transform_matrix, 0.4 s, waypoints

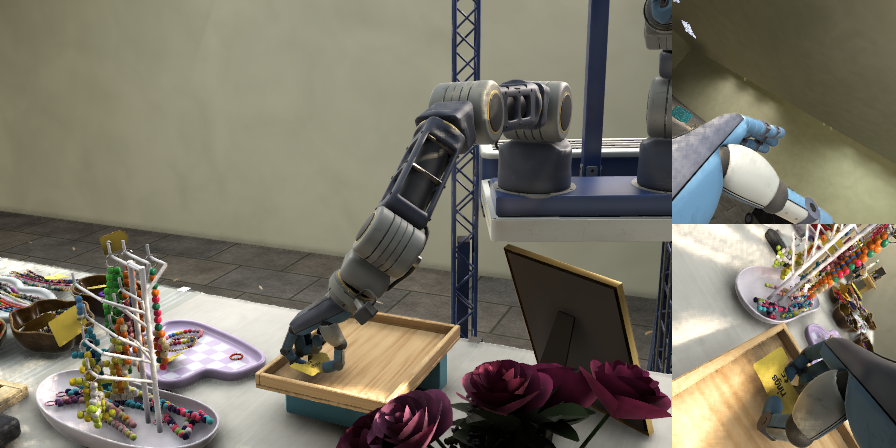R 799 -499 75, 0 0 -100, -17 -98 0, 11, tips 14 22 90, 15 54 91, 5 37 54, -9 35 49. L 667 -73 581, 53 -84 15, -77 -54 -34, 81, tips 13 10 103, 18 -89 104, 3 -89 105, -11 -90 102. Camera 1799 -338 583, -95 -12 -28, -11 99 -4
right matrix: 0.985 -0.174 0.000 0.799 -0.174 -0.985 0.003 -0.499 0.000 -0.002 -1.000 0.075; gripper: 0.011; thumb: 0.014 0.022 0.090; index: 0.015 0.054 0.091; middle: 0.005 0.037 0.054; ring: -0.009 0.035 0.049
left matrix: -0.361 -0.768 0.529 0.667 -0.065 -0.545 -0.836 -0.073 0.930 -0.336 0.146 0.581; gripper: 0.081; thumb: 0.013 0.010 0.103; index: 0.018 -0.089 0.104; middle: 0.003 -0.089 0.105; ring: -0.011 -0.090 0.102

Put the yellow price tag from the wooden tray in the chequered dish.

right matrix: 0.985 -0.174 0.000 0.799 -0.174 -0.985 0.003 -0.499 0.000 -0.003 -1.000 0.082; gripper: 0.010; thumb: 0.014 0.021 0.090; index: 0.015 0.053 0.091; middle: 0.005 0.037 0.057; ring: -0.009 0.035 0.051
left matrix: -0.362 -0.768 0.528 0.667 -0.064 -0.545 -0.836 -0.073 0.930 -0.336 0.147 0.581
